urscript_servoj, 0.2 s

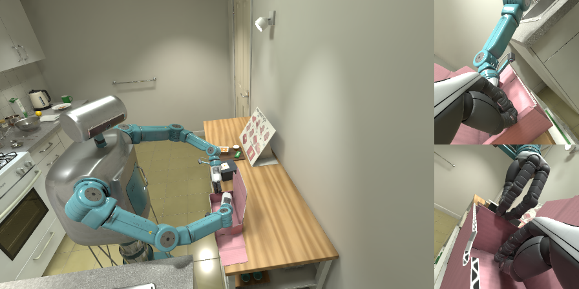R joints 48 8 -47 49 105 -47 -73, 544 41 16, 3 53 -85, 35 79 50, 0, tips 12 44 121, 24 47 124, 2 53 125. L joints 75 33 -85 78 114 -49 -60, 504 68 85, 1 -17 -98, -5 98 -17, 0, tips 16 -43 123, 22 -50 124, 3 -50 124. Torso joints 361. Base. Camera 453 -799 911, 7 85 -52, 99 -12 -6
servoj([0.8457, 0.1380, -0.8229, 0.8552, 1.8302, -0.8274, -1.2725]) # right
rq_move(255) # right
set_thumb([0.012, 0.044, 0.121]) # right
set_index([0.024, 0.047, 0.124]) # right
set_middle([0.002, 0.053, 0.125]) # right
servoj([1.3036, 0.5717, -1.4821, 1.3573, 1.9930, -0.8638, -1.0423]) # left
rq_move(255) # left
set_thumb([0.016, -0.043, 0.123]) # left
set_index([0.022, -0.050, 0.124]) # left
set_middle([0.003, -0.050, 0.124]) # left
set_torso([0.361])
set_base([0.000, 0.000, 0.0000])

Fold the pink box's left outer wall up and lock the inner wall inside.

servoj([0.8518, 0.1240, -0.8221, 0.8132, 1.8322, -0.8363, -1.2878]) # right
set_thumb([0.010, 0.043, 0.123]) # right
set_middle([0.002, 0.052, 0.126]) # right
servoj([1.2803, 0.5529, -1.4833, 1.3235, 1.9974, -0.8590, -1.0712]) # left
set_thumb([0.021, -0.080, 0.101]) # left
set_index([0.019, -0.027, 0.111]) # left
set_middle([0.005, -0.039, 0.118]) # left
set_torso([0.360])
set_base([0.000, 0.000, -0.0005])
